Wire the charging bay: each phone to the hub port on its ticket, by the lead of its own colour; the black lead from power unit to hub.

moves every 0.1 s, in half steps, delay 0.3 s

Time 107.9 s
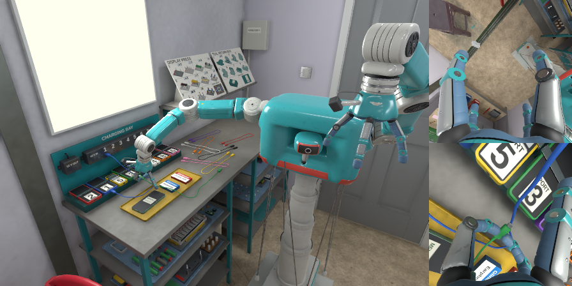C525 R408678521479596518555496583007t500490610i598500606m500511610r405500610e467603561 L579568376500600500417500555126t500573623i573500623m500427623r427500623e628547418

hold
hold
hold
hold
hold
R500498506
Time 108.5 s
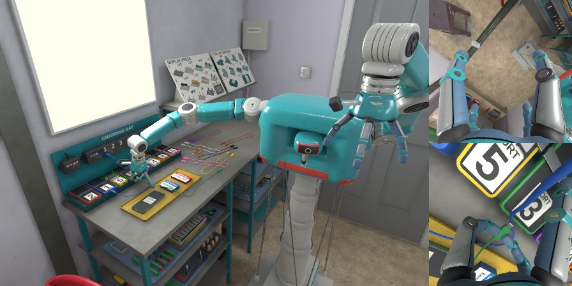C525 R404680523486598515555495583007t500490610i598500606m500511610r405500610e467607557 L579568375500600500417500555126t500573623i573500623m500427623r427500623e628547418

R497498508
R494496508501498502500
R495496507
R495494504
R495492504501500502500
hold
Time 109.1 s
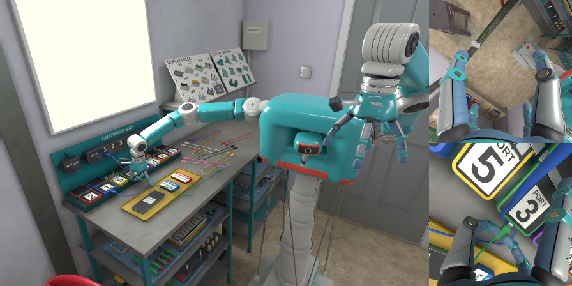C525 R403680524485598515555495583007t500490610i598500606m500511610r405500610e467607557 L579568376500600500417500555126t500573623i573500623m500427623r427500623e628547418

hold
hold
Rt500509494i496500503m500486490r501500500
Rt500518484i494500505m500475475r503500502
R498496504t500523474m500469459r505500504
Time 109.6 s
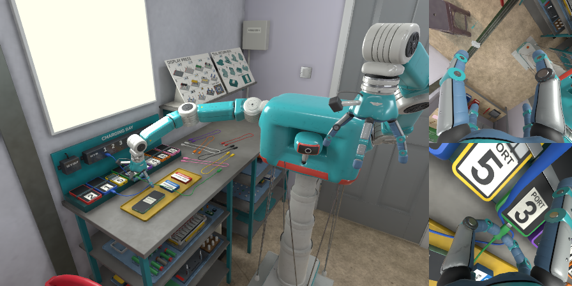C525 R403680525485598516555495584007t500490610i598500606m500511610r405500609e467607557 L579568375500600500417500555126t500573623i573500623m500427623r427500623e628547418

Rt500523474i495500504r504500503
Rt500523474i495500504m500468459r503500502
R498494504i495500504r502500501
R497492505t500523473i494500504r501500501
R494490508t500524473i494500504m500468458
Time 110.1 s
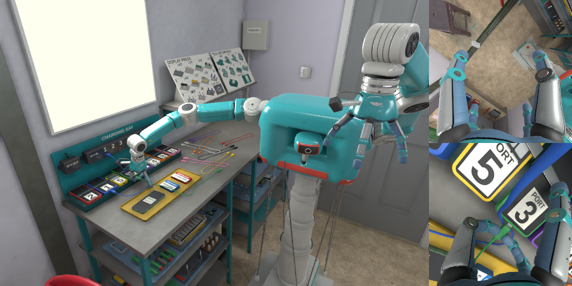C525 R402680525485598516555495584007t500491611i592500612m500511611r413500616e467607557 L579568375500600500417500555126t500573623i573500623m500427623r427500623e628547418

R491490511501502502500t500524472i494500504m500468457
R488490513501502504500i494500503
R485490516i494500503
R482490518501500504500
R483490517503500503500i495500503m500468456
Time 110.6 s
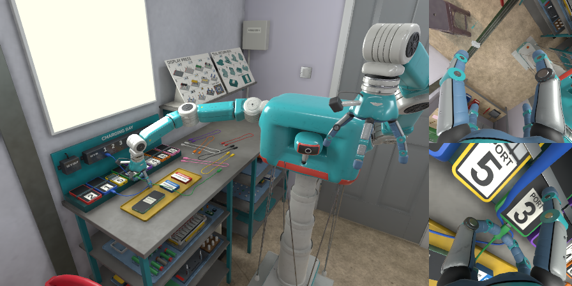C525 R402680525485598516555494583006t500491611i584500617m500511612r416500618e467607557 L580568375500600500417500555126t500573623i573500623m500427623r427500623e628547418

R483490517
hold
Rt500524472i495500502m500467455
hold
hold
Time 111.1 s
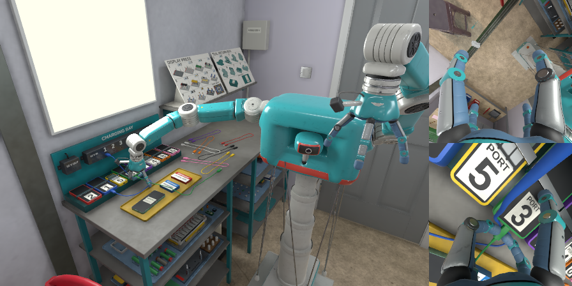C525 R401679525484597517554494584006t500491611i580500620m500511612r415500618e467608556 L580568375500600500417500555126t500573623i573500623m500427623r427500623e628547418

R489494515t500522475i498500501m500468460r499500499
R492494512t500511487i504500498m500479479r496500497
R497496508t500496497i510500495m500499495r494500495
R500496506500500500500t500490500i515500490m500508499r488500490
R501494502t500489501m500510500
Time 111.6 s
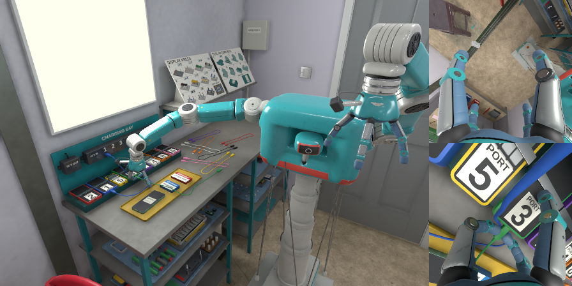C525 R401679525484597517555495584006t500491611i579500620m500511612r416500618e467608556 L580568375500600500417500555126t500573623i573500623m500427623r427500623e628547418

R505492496499500498500i507500494m500510502r490500492
R506484495497500497500t500497501i506500494m500504501
R512476495493502495500t500501500
R525468489487506488500i503500497r498500498
R541462486480512483500i503500497
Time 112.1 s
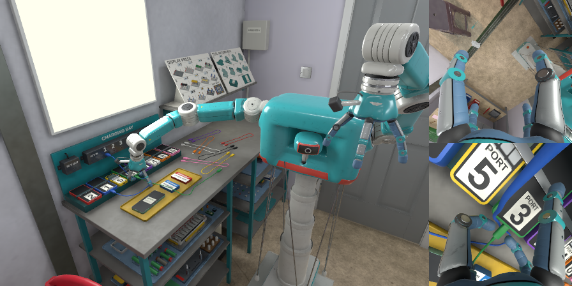C525 R401678525484597517555494584026t500480611i592500612m500519611r407500611e467607557 L579568375500600500417500555126t500573623i573500623m500427623r427500623e628547418

R565464489480526486500
R585470495484540487500
R602476502488554492500e520442570
R613480509495564497500
R618482512499570498500
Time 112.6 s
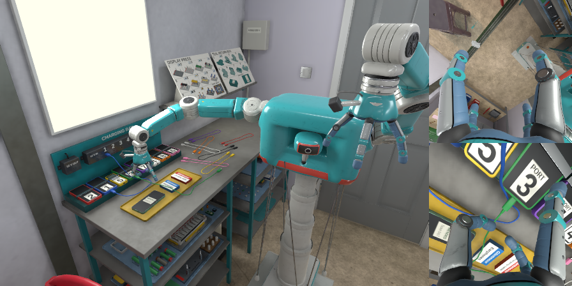C525 R413670522497600504566499575025t500481611i593500612m500520611r404500608e468601564 L579568375500600500417500555126t500573623i573500623m500427623r427500623e628547418

R620482513500572500500
R617482513500572500500
R618480512499572498500
R620480510499574498500
R617482513499572498500
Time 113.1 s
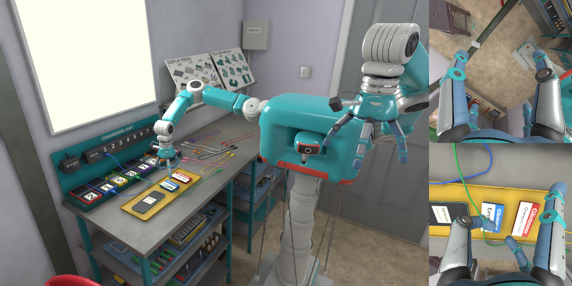C525 R444665524499600500597501522025t500481611i593500612m500520611r404500608e475585582 L579568376500600500417500555126t500573623i573500623m500427623r427500623e628547418

R607490511500566497500
R597496509502560499500
R575502507500546500500
R549506505499530498500
R525506505499516498500
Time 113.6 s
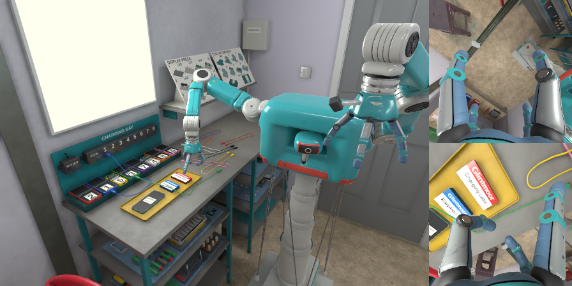C525 R475662527500600500591501458025t500481611i593500612m500520611r404500608e483573589 L580568376500600500417500555126t500573623i573500623m500427623r427500623e628547418

R507500502
hold
hold
B499500500
R501498502 B491500500
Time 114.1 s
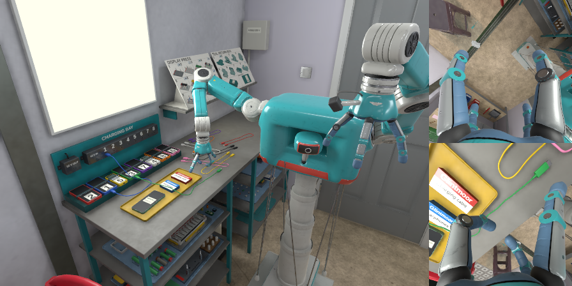C525 R484663528500600500581500441025t500481611i593500612m500520611r404500608e484571590 L579568376500600500417500555126t500573623i573500623m500427623r427500623e628547418

B477500500
R505496506500500500500 L506492510 B463500500
B454500499
B450500499
B451500499
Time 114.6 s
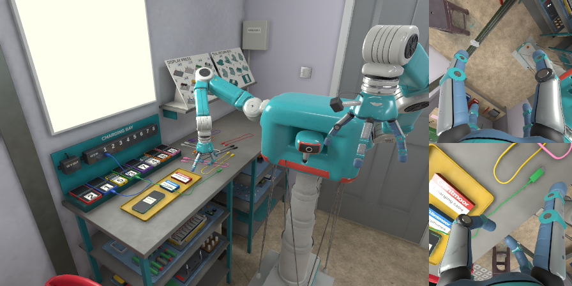C525 R488663533500600500581500442025t500481611i593500612m500520611r404500608e487571594 L583568380500600501417500555126t500573623i573500623m500427623r427500623e631547422

B458500499
B471500499
B487500499
hold
hold
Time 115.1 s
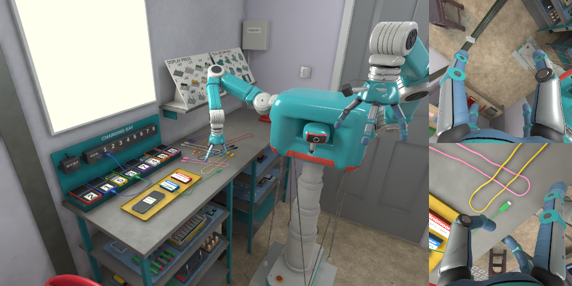C525 R502663555500600500581500442025t500481611i593500612m500520611r404500608e500571615 L597567403500600500417500555126t500573623i573500623m500427623r427500623e645547443

hold
hold
hold
hold
hold
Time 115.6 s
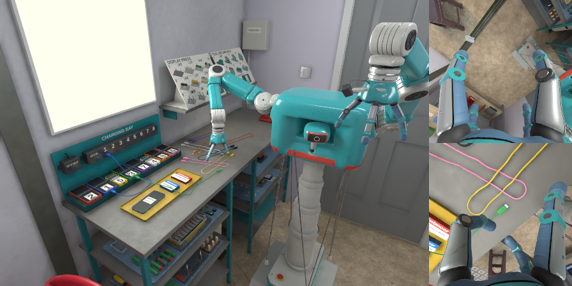C525 R503663556500600500581500441025t500481611i593500612m500520611r404500608e502571618 L598568404500600500417500555126t500573623i573500623m500427623r427500623e646547446

hold
hold
R501510502
R498524501
R497536503
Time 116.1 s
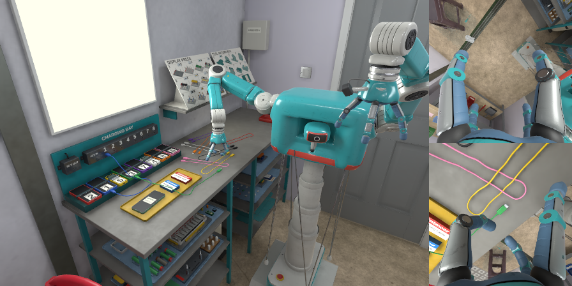C525 R503663556500600500581500441025t500481611i593500612m500520611r404500608e502571618 L598568404500600500417500555126t500573623i573500623m500427623r427500623e646547446

R498540504
R500538503
R498530501
R498514501
R501502502
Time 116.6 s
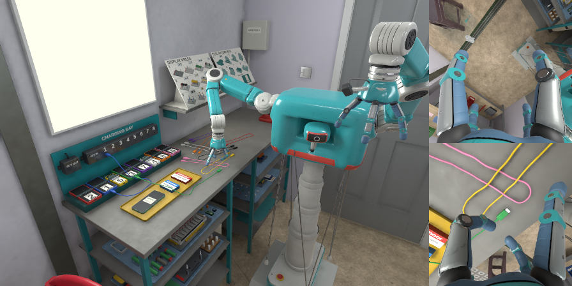C525 R502672556500600500581500441025t500481611i593500612m500520611r404500608e499576616 L598568403500600500417500555126t500573623i573500623m500427623r427500623e646547446

hold
hold
hold
R504516499500492500500t500498500m500501500
R507536496500484500500
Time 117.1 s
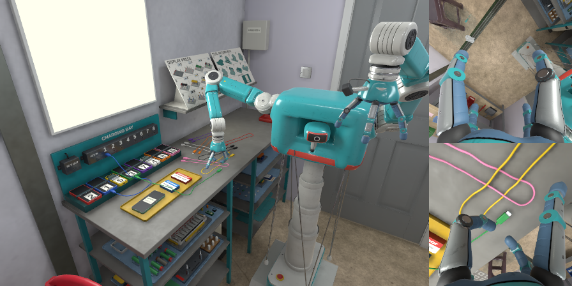C525 R502675556500600500581500441025t500481611i593500612m500520611r404500608e498579615 L598568403500600500417500555126t500573623i573500623m500427623r427500623e646547446

R509546495500482500500
R507548496500484500500
R504538499500490500500
R503526500
R501518502
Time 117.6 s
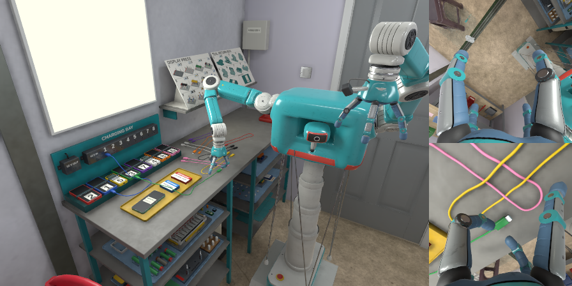C525 R504683555500600500587500451028t500479611i593500612m500520611r404500608e495585613 L597568403500600500417500555126t500573623i573500623m500427623r427500623e646547446

R501510502498500501500
hold
R501502502i504500496
Ri505500496
Ri505500495
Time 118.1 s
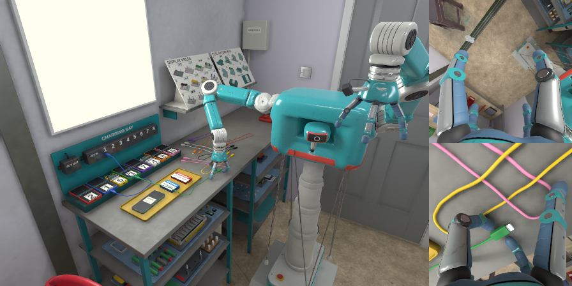C525 R504689555500600500588500453028t500479611i594500611m500520611r404500608e493592612 L598568403500600500417500555126t500573623i573500623m500427623r427500623e646546446

Rt500504501i502500498m500497501
R501498502m500496501
R501494502t500504501i499500501
Rt500504500m500495500
R500496500t500504500m500495500
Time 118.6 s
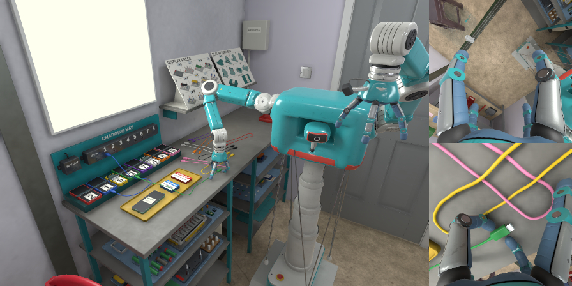C525 R504689555500600500588500453025t500481611i597500607m500519610r404500608e493592612 L598568403500600500417500555126t500573623i573500623m500427623r427500623e646547446

Rt500504500m500495500
Rt500504500m500495500
Rt500501499m500498499
Rt500503497i497500503m500494496r503500503
Rt500505495i495500504m500491493r505500504
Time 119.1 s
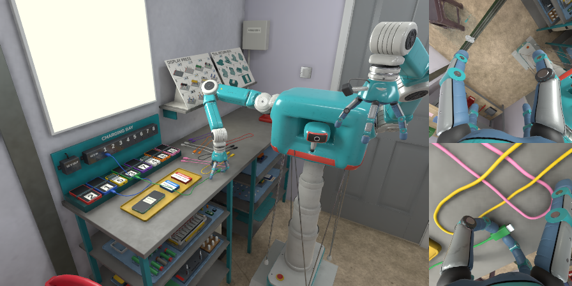C525 R504689555500600500588500453014t500487612i596500608m500514612r404500608e493591612 L598568403500600500417500555126t500573623i573500623m500427623r427500623e646547446

Ri495500504m500491493r505500504
Rt500506496i495500504m500490494r505500504
Ri495500504r505500504
R500496500i495500504m500491494r505500504
R500488500500498500500i495500504r506500504
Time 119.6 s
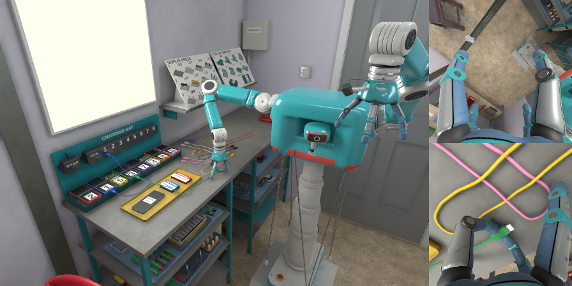C525 R504689555500600500588500453011t500487610i593500612m500512610r408500612e493591612 L598568403500600500417500555126t500573623i573500623m500427623r427500623e646547446

R500480503i495500504r506500504
R497468505500492500500i494500504r506500504
R492458507502482499500i496500503r506500503
R484454512504466499500
R475456517504450499500
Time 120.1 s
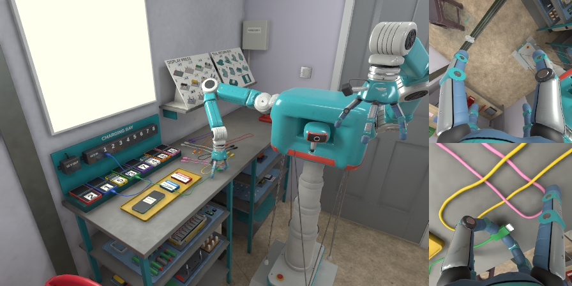C525 R504686555500600500589500455011t500487610i587500616m500512611r415500617e494589612 L597568403500600500417500555126t500573623i573500623m500427623r427500623e646547446

R469458522504438499500r504500502
R464458526504430499500
R464460526506426500500
R463460524506424500500
R463460524506426500500
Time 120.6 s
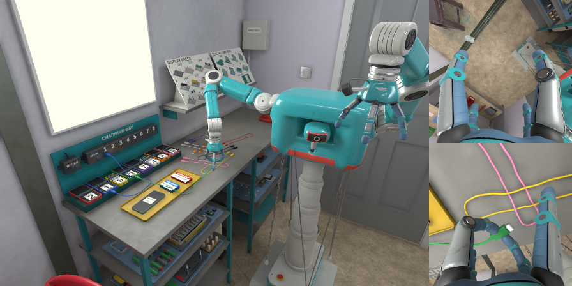C525 R497674560500600504600500496011t500487610i584500618m500512611r422500621e498579615 L597568403500600500417500555126t500573623i573500623m500427623r427500623e646547446

R464460526505428503500
R467464526504430505500
R469466522503436503500
R475472517504450502500e518484511
R484480512501466502500e513492510
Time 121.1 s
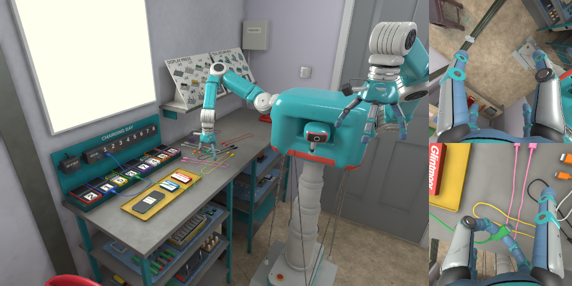C525 R487664566494600507579500561011t500487610i584500618m500512611r424500622e504569619 L597568403500600500417500555126t500573623i573500623m500427623r427500623e646547446

R492490507501482502500
hold
R501498502500498500500
hold
hold
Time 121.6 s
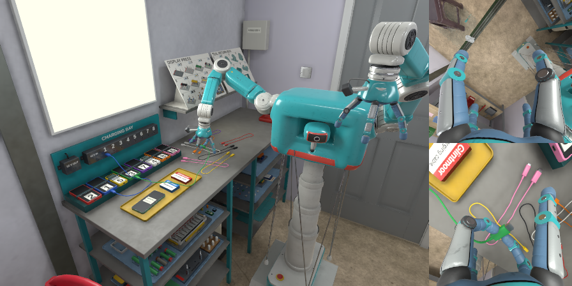C525 R482659569490599507554500584011t500487610i584500618m500512611r424500622e509564621 L598568404500600500417500555126t500573623i573500623m500427623r427500623e646547446

B501500500
B508500500
B522500500
B537500500
B547500500
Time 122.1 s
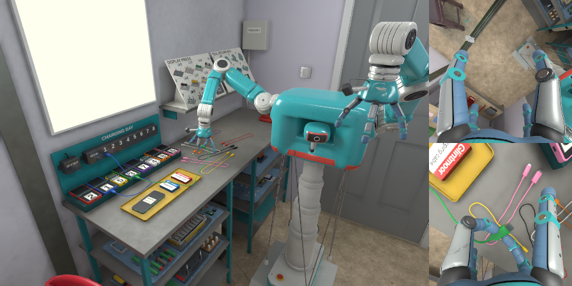C525 R481659569490599506554500584011t500487610i584500618m500512611r424500622e509564621 L597567403500600500417500555126t500573623i573500623m500427623r427500623e646547446

B552500500
B552500500
B547500500
B536500500
B522500500
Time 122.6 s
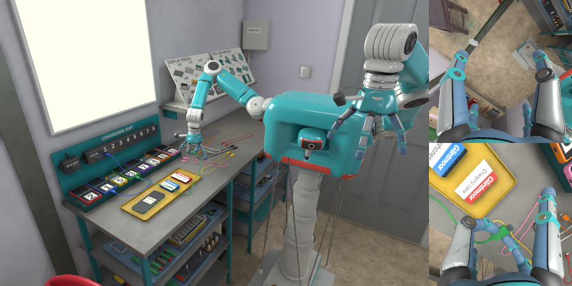C525 R468659549490599507554500584011t500487610i584500618m500512611r424500622e497564604 L584568383500600500417500555126t500573623i573500623m500427623r427500623e635547429

hold
hold
hold
hold
hold
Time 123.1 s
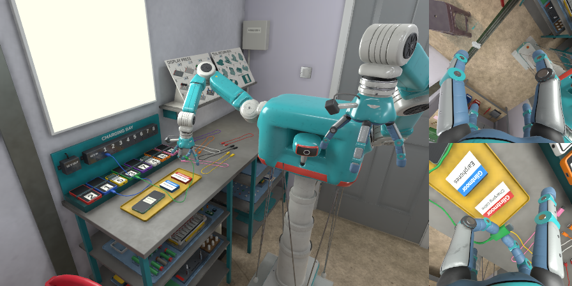C525 R461659539490599507554500584011t500487610i584500618m500512611r424500622e489564591 L577568373500600500417500555126t500573623i573500623m500427623r427500623e626547416

hold
hold
hold
hold
R482492492504500505500
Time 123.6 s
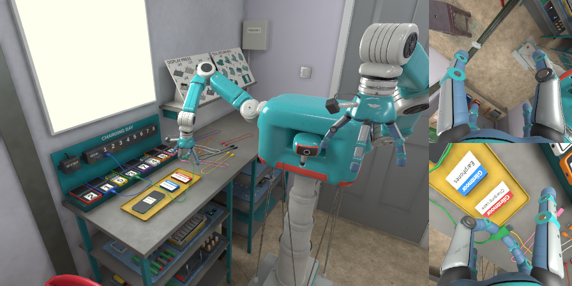C525 R461659539490599507554500584011t500487610i584500618m500512611r424500622e489564590 L577568373500600500417500555126t500573623i573500623m500427623r427500623e626547415

R460486484508500512500
R434480475513500521500
R412474468516500528500
R399466471523500536500
R394460481528500542500
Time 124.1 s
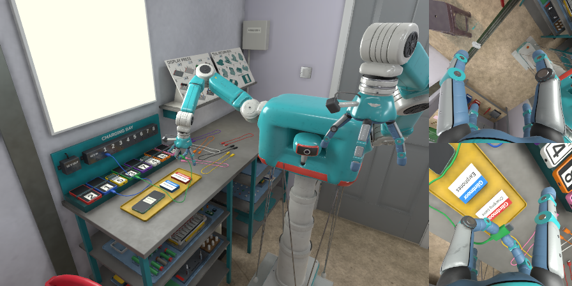C525 R455657537484598510554500584011t500487610i584500618m500512611r424500622e486566589 L577568373500600500417500555126t500573623i573500623m500427623r427500623e626547415

R391454496532500549500
R391450512534500555500
R395450522535500557500
R400458528534500552500
R402466534532500549500
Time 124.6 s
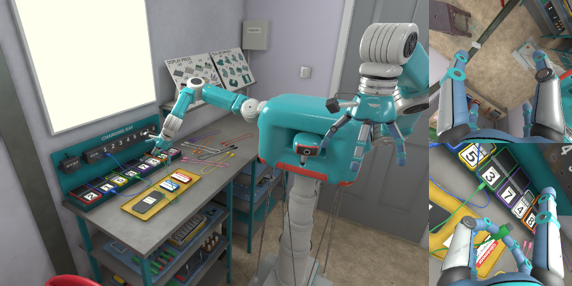C525 R425647532449580533554500584011t500487610i584500618m500512611r424500622e475581581 L577568373500600500417500555126t500573623i573500623m500427623r427500623e626547416

R411474537527498543500
R418478539525498539500
R423482537523500533500
R443488528517500525500
R462490520511498519500
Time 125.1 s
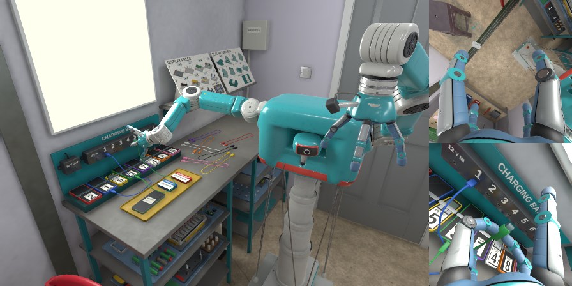C525 R398637540422538550554500584011t500487610i584500618m500512611r424500622e470591575 L577568373500600500417500555126t500573623i573500623m500427623r427500623e626547416

R482492510
R495496504
R501496502501500502500
hold
hold
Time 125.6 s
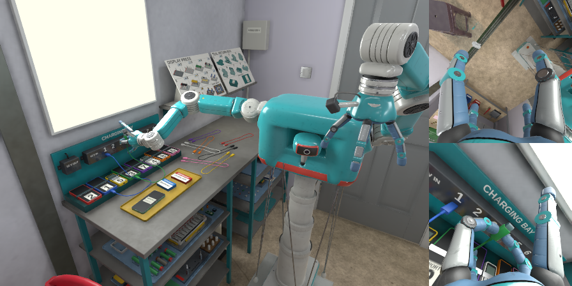C525 R386634546417518553554500584011t500487610i584500618m500512611r424500622e469597572 L577568373500600500417500555126t500573623i573500623m500427623r427500623e626547416

Ri502500498r495500497
R501498502r494500497
Rr494500497
Rr494500496
Ri503500498r494500496
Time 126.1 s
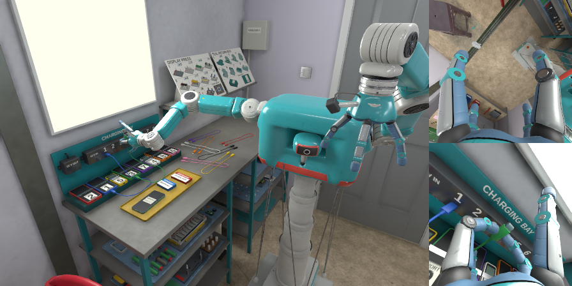C525 R386634546417517553554500584011t500487610i584500618m500512611r422500621e469597572 L577568373500600500417500555126t500573623i573500623m500427623r427500623e626547416

Ri503500498r494500496
Rr494500496
Rr494500496
hold
hold
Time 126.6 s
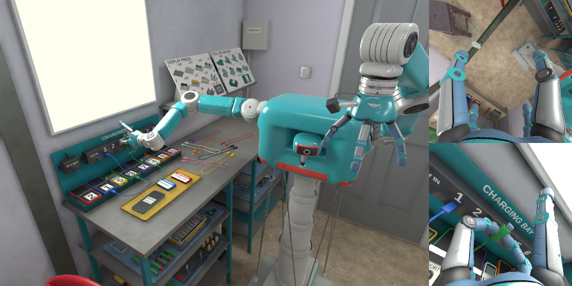C525 R386634546417517553554500584011t500487610i583500619m500512611r413500616e469597572 L577568373500600500417500555126t500573623i573500623m500427623r427500623e626547416

hold
hold
hold
hold
hold
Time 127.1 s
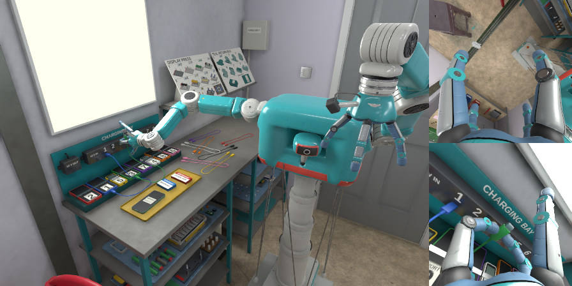C525 R386634546417517553554500584011t500487610i583500619m500512611r409500613e469597572 L577568373500600500417500555126t500573623i573500623m500427623r427500623e626547416

R498498504
R491498511
R482500518501502504500e499502496
R473502523504502507500e497496487
R467502526504500507500e494490481
